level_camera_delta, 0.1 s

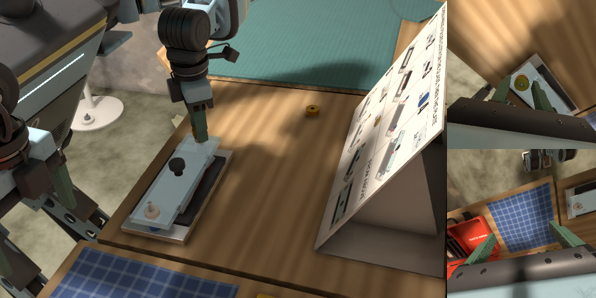R -276 443 447, 0 100 0, 43 0 90, 110. L -100 563 821, 0 100 0, 28 0 -96, 43. Camera 635, -6 60 80, 100 9 0

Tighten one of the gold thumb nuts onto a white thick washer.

R500500500 L500500500500451500500
